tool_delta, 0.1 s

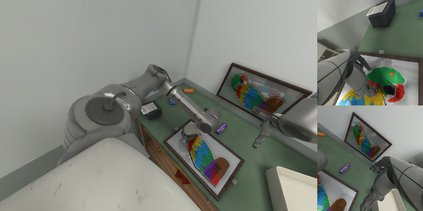R 402 414 226, 0 100 0, 77 0 64, 104, tips 9 -10 133, 25 112 135, 7 113 135, -11 113 131. L 200 677 355, 22 98 -2, 97 -22 -4, 36, tips 13 -14 134, 17 -86 135, 7 -47 80, -11 -44 71. Base. Head 50 47. Camera 719, 0 73 68, 100 0 0

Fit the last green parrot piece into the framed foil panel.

R500500500 L500500491514500500501t500500500i499499500m500500500r500500499 B500500500
